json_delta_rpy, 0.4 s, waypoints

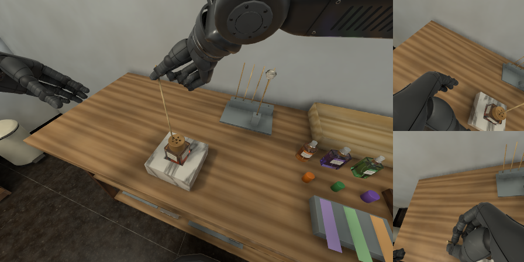R 488 41 298, 14 81 -57, 79 -44 -43, 0, tips 18 26 125, 20 38 114, 5 34 93, -10 40 66, -21 40 59. L 467 238 269, -13 -75 -64, -92 -15 36, 96, tips 15 12 123, 21 -106 124, 4 -106 125, -13 -107 122, -28 -104 102. Base. Head -4 36. Camera 166 -5 458, 69 -6 -72, -8 -100 1

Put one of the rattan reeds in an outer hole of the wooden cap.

{"right": {"position": {"x": -2.0, "y": 0.2, "z": -8.0}, "thumb": {"thumb_x": 0.1, "thumb_y": 4.7, "thumb_z": -0.9}, "index": {"index_x": -1.1, "index_y": -2.2, "index_z": -1.6}, "middle": {"middle_x": 0.0, "middle_y": -0.1, "middle_z": 0.5}, "ring": {"ring_x": 0.0, "ring_y": 0.0, "ring_z": -0.2}, "little": {"little_x": 0.2, "little_y": 0.0, "little_z": -0.1}}, "left": {"position": {"x": -0.1, "y": 0.1, "z": 0.1}}, "base": {"forward": -0.2, "left": 0.3, "turn_left": 0.0}}
